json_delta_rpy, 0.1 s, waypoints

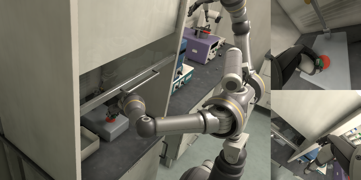R 431 -33 736, 0 0 -100, 100 0 0, 81, tips 13 -10 103, 18 89 104, 3 90 105, -11 90 102, -24 88 86. L 697 249 128, 13 -22 -97, -75 -66 5, 23, tips 13 -20 105, 17 -56 106, 3 -55 105, -10 -49 102, -23 -50 92. Camera -70 1201 1111, 46 -70 -54, -79 -60 10

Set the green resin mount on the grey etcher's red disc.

{"right": {"position": {"x": 0.0, "y": 0.1, "z": 0.1}}, "left": {"position": {"x": 16.9, "y": 3.5, "z": 0.4}, "rotation": {"roll": 0.8, "pitch": -2.1, "yaw": -5.7}, "grip": 0.10, "thumb": {"thumb_x": 1.1, "thumb_y": -16.4, "thumb_z": -4.5}, "index": {"index_x": -0.7, "index_y": 12.0, "index_z": -3.1}, "middle": {"middle_x": 0.2, "middle_y": 4.9, "middle_z": -1.8}, "ring": {"ring_x": 0.0, "ring_y": -0.6, "ring_z": 0.0}, "little": {"little_x": -0.1, "little_y": -0.8, "little_z": 0.0}}}
